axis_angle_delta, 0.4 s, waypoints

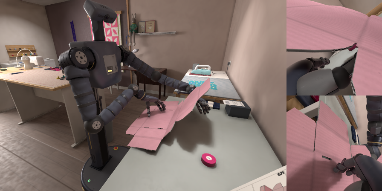R 404 55 880, 46 -20 -86, 53 84 9, 96, tips 15 -12 123, 19 97 126, 4 106 125, -13 107 122, -28 104 102. L 665 107 889, 22 -51 -83, -32 77 -56, 65, tips 106 -49 64, 23 -127 113, 4 -132 118, -15 -127 112, -33 -115 95. Base. Camera 637 -700 1316, -37 85 -37, 92 39 -1

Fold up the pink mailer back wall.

right position: 0.4 -0.3 -1.5; rotation: -0.43 0.90 -0.12 9.7; thumb: 0.0 0.0 0.0; index: 0.6 -0.4 0.1; middle: 0.0 -0.1 0.0; ring: 0.0 0.0 0.0
left position: -1.7 0.5 -0.6; rotation: 0.72 -0.57 0.39 2.2; gripper: 6.6; thumb: 0.4 0.1 -0.7; index: 0.0 0.0 0.0; middle: 0.0 0.1 0.0; ring: 0.0 0.0 0.0; little: 0.0 0.0 0.0
base: 0.0 0.0 0.0
